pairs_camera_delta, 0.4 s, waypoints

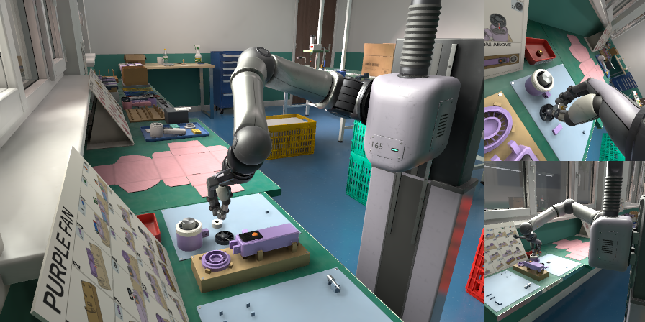R -48 111 733, 0 94 35, -58 -29 76, 11, tips 13 27 104, 19 47 105, 5 53 106, -8 36 47. Base. Camera 448, 1 -94 -35

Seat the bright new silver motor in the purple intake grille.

position x=-3 y=+44 z=-78 rotation rx=-0.1 ry=+11.9 rz=+4.4 grip=-11 thumb thumb_x=+0 thumb_y=+12 thumb_z=-4 index index_x=-1 index_y=-4 index_z=-1 middle middle_x=+0 middle_y=-9 middle_z=-4 ring ring_x=+0 ring_y=-1 ring_z=+0 | base forward=+0 left=+0 turn_left=+0.0
